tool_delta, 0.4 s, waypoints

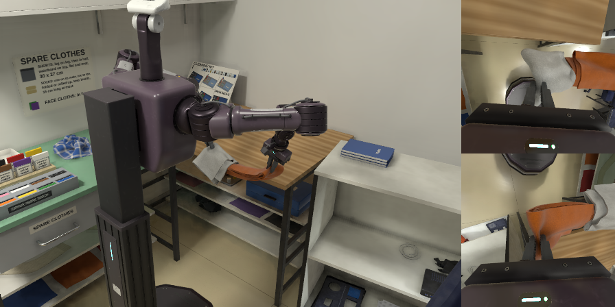R 179 731 1387, -15 94 30, -75 -31 59, 9. L -78 730 1591, 32 94 -10, 69 -31 -65, 10. Base. Camera 1661, 1 43 90, 100 -2 0

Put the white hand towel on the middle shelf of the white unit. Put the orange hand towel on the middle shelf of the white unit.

R497501502500500500496 L503498501500500500495 B481492499
